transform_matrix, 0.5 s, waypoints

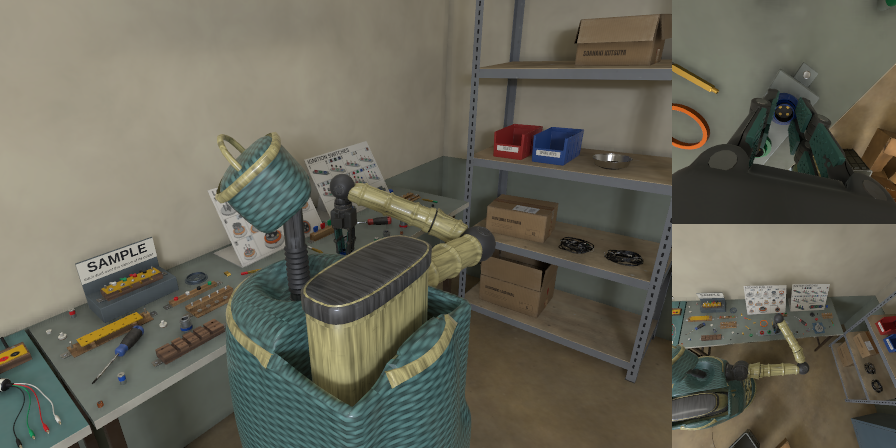R 441 -575 40, 0 0 -100, -96 -26 0, 25. Base. Camera -514 489 735, 63 -67 -39, -75 -66 -6
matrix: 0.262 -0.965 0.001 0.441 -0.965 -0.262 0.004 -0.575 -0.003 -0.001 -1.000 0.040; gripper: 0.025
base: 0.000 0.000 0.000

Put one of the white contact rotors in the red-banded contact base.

matrix: 0.261 -0.965 -0.001 0.441 -0.965 -0.261 0.003 -0.576 -0.003 0.000 -1.000 0.039; gripper: 0.038
